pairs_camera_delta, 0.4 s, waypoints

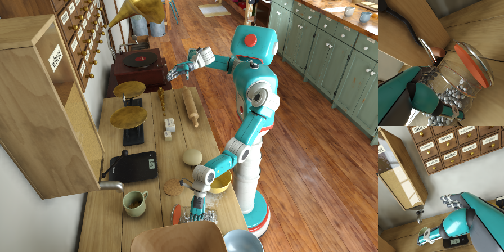R -43 -185 944, -25 82 -52, -96 -15 22, 63, tips 10 -8 81, 14 69 82, 3 70 83, -8 70 80, -19 69 68. L 11 323 895, -16 74 65, 11 -65 76, 63, tips 10 8 81, 16 -73 80, 3 -74 81, -8 -73 79, -18 -69 67. Camera 890, -5 -76 -64

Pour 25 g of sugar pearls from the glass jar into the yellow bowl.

R: position x=+0 y=+0 z=+0 rotation rx=-0.1 ry=+0.0 rz=+0.0 | L: position x=+0 y=-3 z=-2 rotation rx=+0.0 ry=-1.0 rz=+1.2 grip=-6 thumb thumb_x=-1 thumb_y=-41 thumb_z=-3 index index_x=-3 index_y=+26 index_z=+3 middle middle_x=+1 middle_y=+16 middle_z=+2 ring ring_x=+1 ring_y=+9 ring_z=+2 little little_x=+0 little_y=+2 little_z=+1
